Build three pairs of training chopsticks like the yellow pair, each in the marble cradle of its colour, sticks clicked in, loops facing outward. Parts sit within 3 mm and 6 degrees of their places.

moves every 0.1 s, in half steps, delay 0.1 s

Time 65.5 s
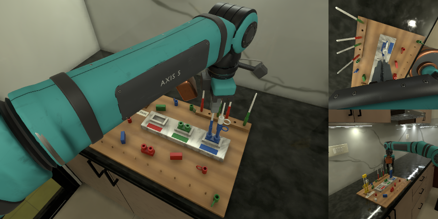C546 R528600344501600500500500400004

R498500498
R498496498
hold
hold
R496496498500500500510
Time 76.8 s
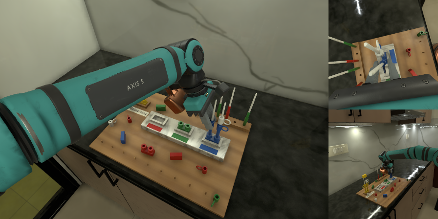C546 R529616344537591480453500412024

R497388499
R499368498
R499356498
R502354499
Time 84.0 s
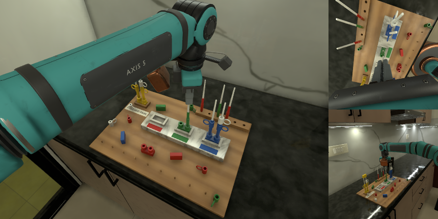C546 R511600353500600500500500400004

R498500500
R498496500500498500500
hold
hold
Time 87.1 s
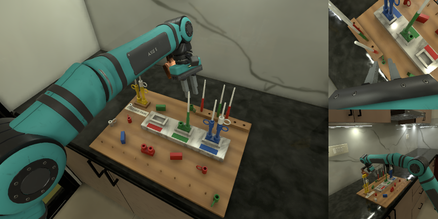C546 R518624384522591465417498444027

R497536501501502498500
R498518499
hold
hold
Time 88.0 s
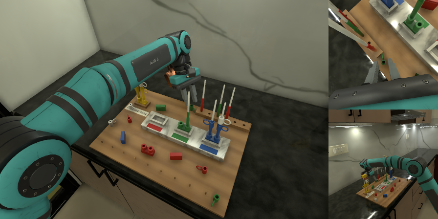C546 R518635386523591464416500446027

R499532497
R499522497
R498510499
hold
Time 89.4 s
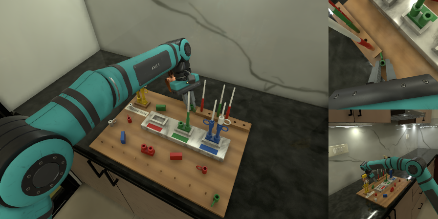C546 R518641385523591464416500446014

R496418491500496500500
R493388477502490501500
R490370460502482501500
R486360442503476499500
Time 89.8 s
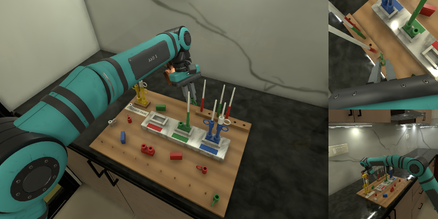C546 R518627384523591465418500443014

R483360434501472498500
R481362430500470500500
R483364430500468500500
R483366430500468500500
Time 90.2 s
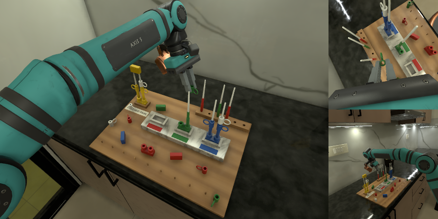C546 R515603373529591471428500430014

R483366428500468500500
R483368427499468499500
R484380428499470498500
R485442442498474497500
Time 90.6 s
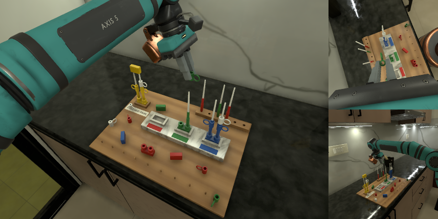C546 R513584362533591476441500419014

R487510458499482498500
R491556477
R494558490
R498538496
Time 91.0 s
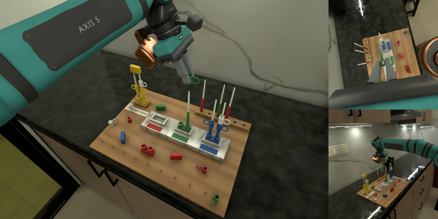C546 R511581354537591480452500412014

R497520499
hold
hold
hold
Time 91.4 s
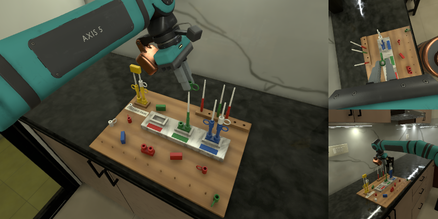C546 R511585354537591480452500412014

R496502497499498498500
R496510497
R496524497
R497540499
R497564499
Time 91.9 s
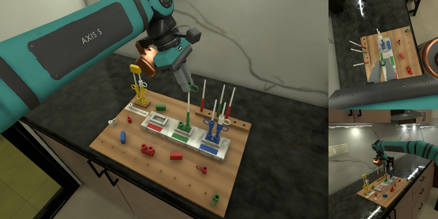C546 R511587353538590480453500412014

R497582499
R496588497
R496582497
R499570498
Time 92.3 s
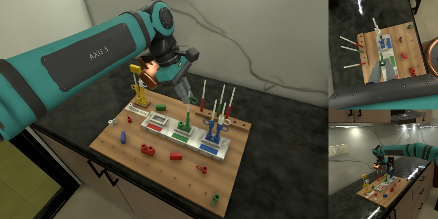C546 R511600354538590480453500412014

R499558498
R499548498
R497540499
R497530499
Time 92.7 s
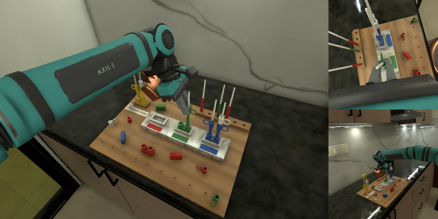C546 R511611353538590480453500412014

R497520499
R498510496
hold
R499498498
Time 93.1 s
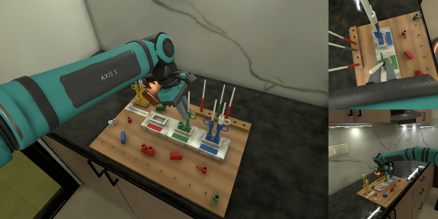C546 R511617353538590480453500412014

hold
hold
hold
R497498499502500499510
hold
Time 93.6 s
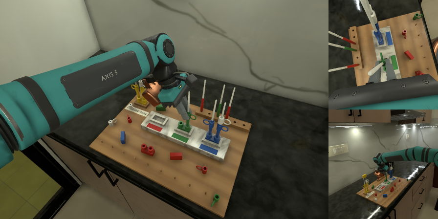C546 R511617353538590480453500412014

hold
hold
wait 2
R496488497
R496478497
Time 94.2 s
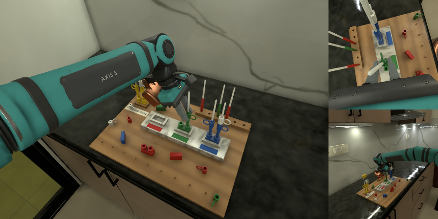C546 R511617353538590480453501412024

R496450497
R499422498
R499388498
R497366499
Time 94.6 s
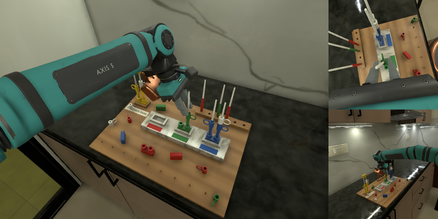C546 R511608353538590481453501412024

R487356500504506500500
R471364504512514501503
R436408512527530499500
R404458518539546500500
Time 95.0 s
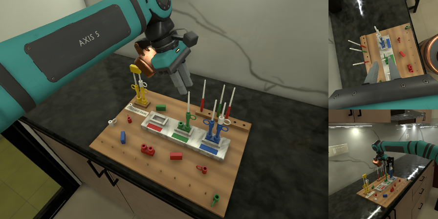C546 R508585354537591483449504414027

R379502522549558502500
R374522521552564506500
R373534524552566510500
R375540523550564513500
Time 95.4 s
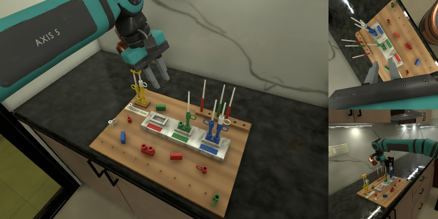C546 R489585358532595497424524440027

R378552524549562514500
R383564523546560516500
R386578521542558519500
R391586520540556521500
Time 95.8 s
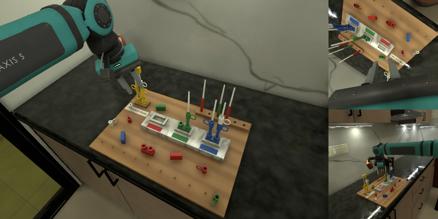C546 R469594362526596513406529480027

R393590519539556523500
R395590519539554523500
R397594519537552525500
R403596516533548524500
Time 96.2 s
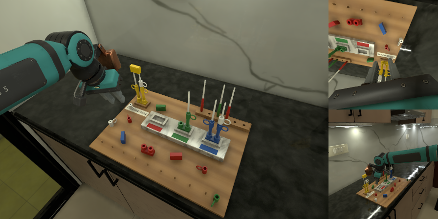C546 R451609366521594527403517517027

R425600514525538521500
R448598507517526516500
R472584504510512509500
R487564499
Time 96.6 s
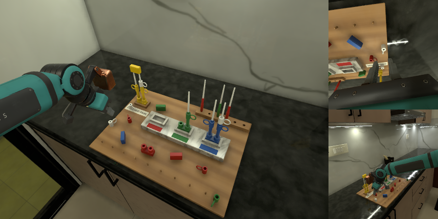C546 R438626368517592536408502539027

R495538498503502501500
R497520497
hold
hold
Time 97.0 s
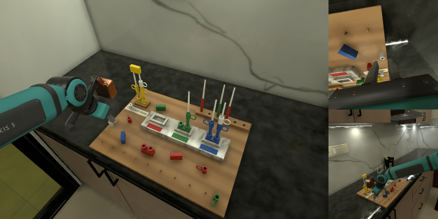C546 R437633368517591537409500540027

hold
hold
hold
R502498499
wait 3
R502506499
R502516499501502502500
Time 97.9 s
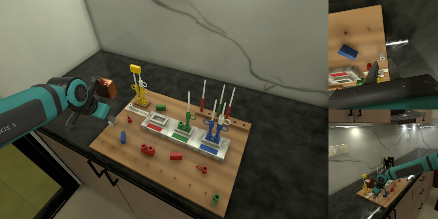C546 R438634369517591537408501540027

R502528499
R500532500
R499530498
R499522498
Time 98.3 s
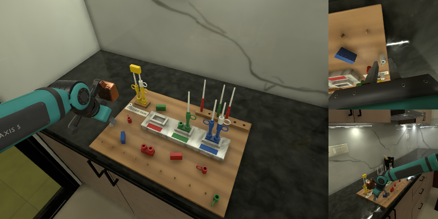C546 R438637369516591537409500541027

hold
hold
R499498498
R499498498500500500473
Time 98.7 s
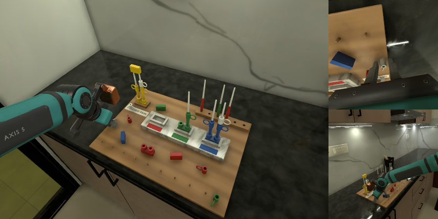C546 R438641369516591537409500541027

hold
hold
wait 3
R501490497500502500500
R505480498500504500500
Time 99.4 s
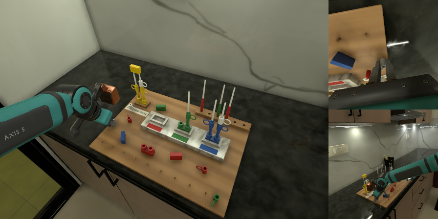C546 R438641369516591537409500541014

R519452494498510501500
R536428492497518503500
R562406486494532505500
R585400481492544506500
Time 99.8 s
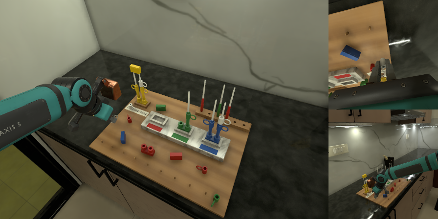C546 R442632368518592535412499547014

R603398478492552507500
R609398475493556504500
R613398475494558502500
R611398475494558500500
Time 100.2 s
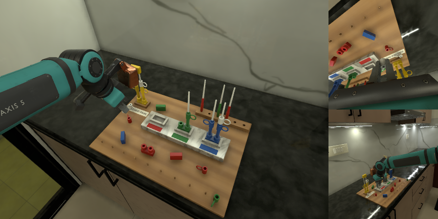C546 R459615364523594525430498571014

R612398474496560499500
R612398474496560499500
R612396475498560496500
R611396475496558494500
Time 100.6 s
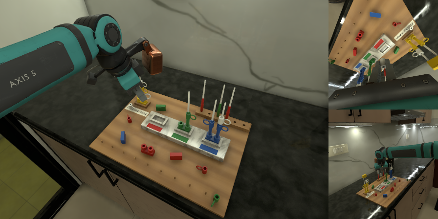C546 R478598360529595514459499591014

R611398475497558492500
R612398475498558491500
R614404475500560490500
R610418475501558488500
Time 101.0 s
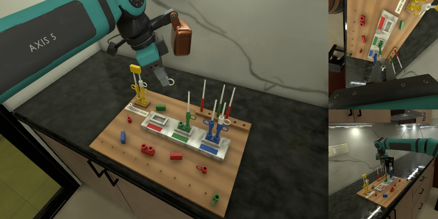C546 R497581356535594502493501600014

R587474481500546488500
R557532487499530490500
R527566492499514494500
R509562494
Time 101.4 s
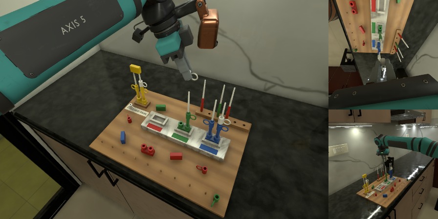C546 R511576354539592493517500599014

R499538496
R498520498
hold
hold
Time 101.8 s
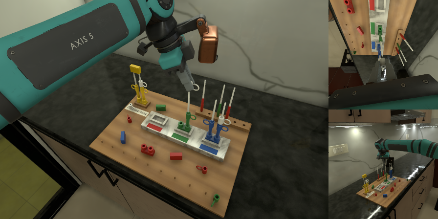C546 R512585353540591492519500598014

R498498498
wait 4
R496496499
R494496499
hold
hold
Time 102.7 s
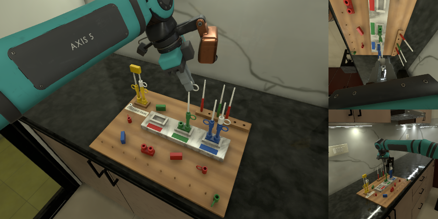C546 R512585353540591492519500598014

hold
R498502498
R498508498498498498500
R498516498
R498524498
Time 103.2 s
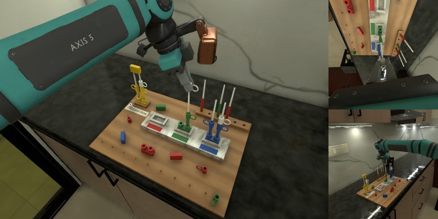C546 R512586353540591492519501598014

R498540498
R498556498
R498570498
R498574498
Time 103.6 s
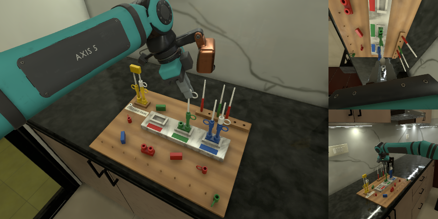C546 R512593353540591491518501598014

R497568496
R499558496
R499540496
R498526498
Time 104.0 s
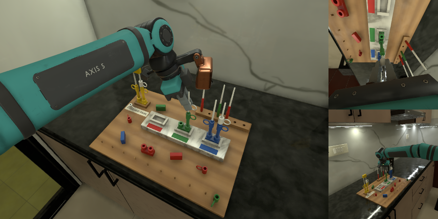C546 R512606353540591491518501598014

hold
hold
hold
hold
R498498500500498500511
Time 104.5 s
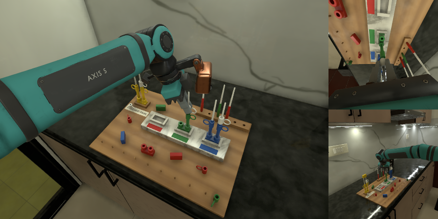C546 R512609353540591491518501598014

hold
hold
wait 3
R500488498
R500476498
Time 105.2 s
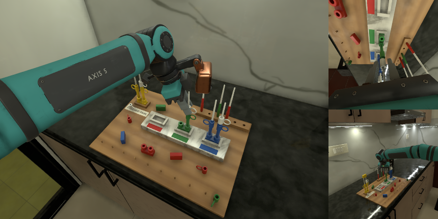C546 R512609353540591492517501598025

R498448498
R498418498
R498382498
R500360498502502500500
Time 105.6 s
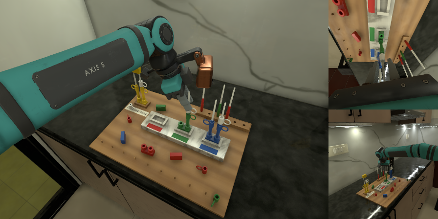C546 R512602353540591492517501598025

R505350503504506501500
R516360509507514507491
R544410526515534515500
R572470542524554526500
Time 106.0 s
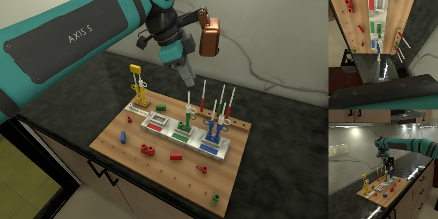C546 R513578354539592492520499598016

R593522555527570532500
R597544559527574535500
R594552556521574534500
R586558552516570532500
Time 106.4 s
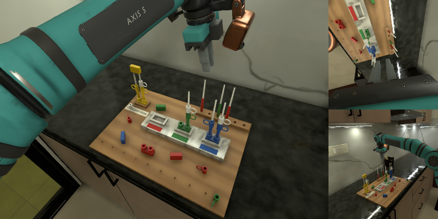C546 R527577362521598496554492584016

R570570541512558527500
R550582529507542521500
R526574516504524511500
R510560507
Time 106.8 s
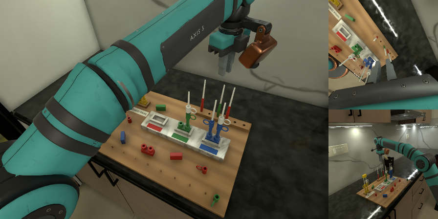C546 R540589370502600499581498558016

R501536503502504501500
R498518499
R498506499500500500500
R498500499
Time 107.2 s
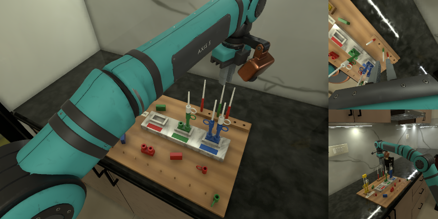C546 R542597371500600500584500554016

hold
hold
hold
R497506498
R497516498
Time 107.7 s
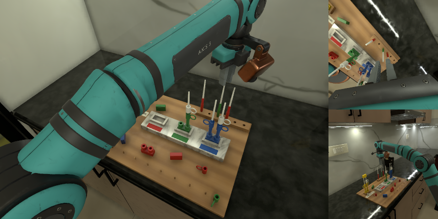C546 R542598371500600500584500554016

R497534498
R497544498
R498546499
R498540499
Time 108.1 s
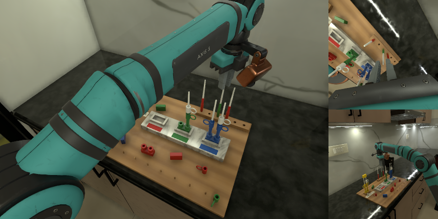C546 R542603371500600500584500554016

R498528499
R497518498
hold
R497500498
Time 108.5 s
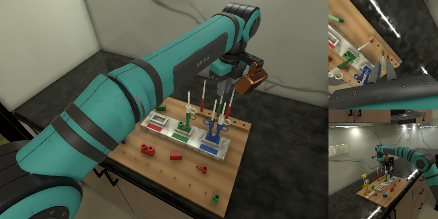C546 R542609371500600500584500554016

hold
R498498499500500500484
hold
hold
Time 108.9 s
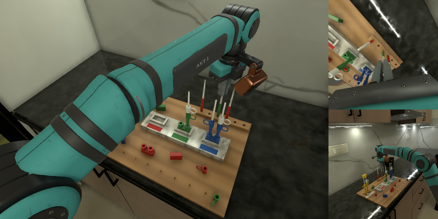C546 R542610371500600500584500554004

hold
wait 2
R498490496
R497478498
R495448497
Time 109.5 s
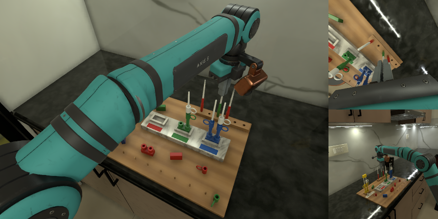C546 R542610371500600500584500554004

R487420499
R456400498
R421400497
R385416495
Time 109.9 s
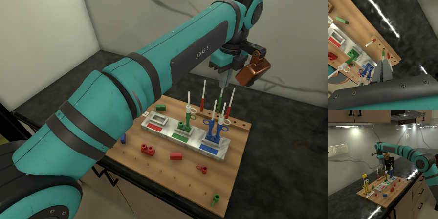C546 R540599371500600500584500554003

R366436488
R362452466
R375466444
R404494427
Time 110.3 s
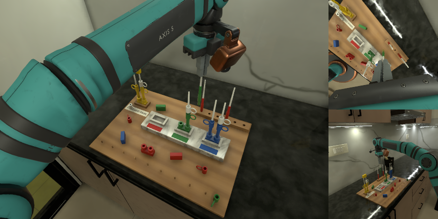C546 R519587369500600500584500554003

R436524426
R467546448
R485548471
R494536491
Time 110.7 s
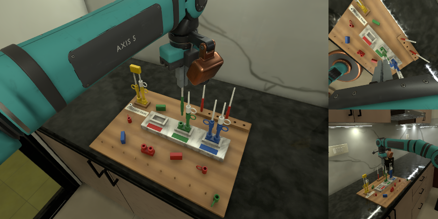C546 R506589358500600500584500554003

R495520497
hold
hold
hold
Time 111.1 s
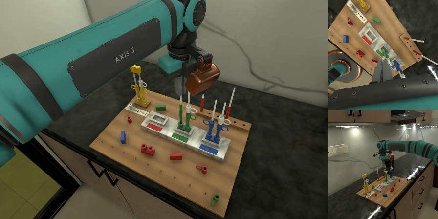C546 R505594357500600500584500554003

hold
R499502497
R499506497
R499512497
R497514498
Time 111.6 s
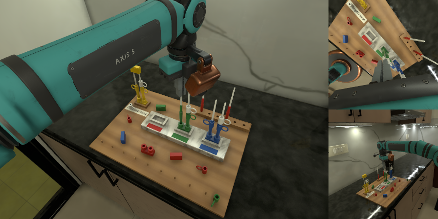C546 R505595357500600500584500554003

R497518498
R497520498
R498524499
R498528499
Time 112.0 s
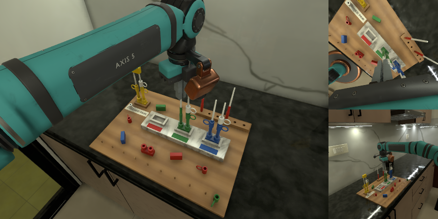C546 R505598356500600500584500554004

R498526499
R498526499
R500518500
R500504500
